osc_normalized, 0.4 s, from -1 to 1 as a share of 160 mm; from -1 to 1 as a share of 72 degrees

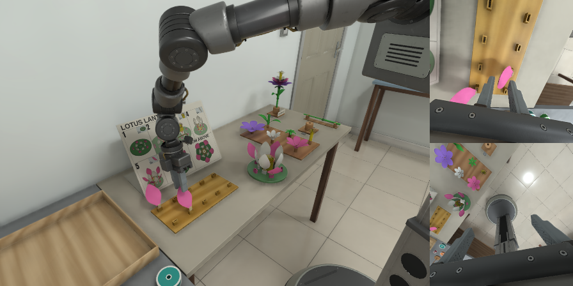R 342 -157 613, 0 0 -100, -20 -98 0, 110. L 330 601 96, -19 -9 -98, -88 -43 20, 26. Base. Camera -318 726 623, 82 -31 -49, -35 -94 0

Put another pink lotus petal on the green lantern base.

[0.000, 0.000, 0.000, 0.000, 0.000, 0.000, -1.00, 0.000, 0.000, 0.000, 0.000, 0.000, 0.000, 0.99, 0.000, 0.000, 0.000]
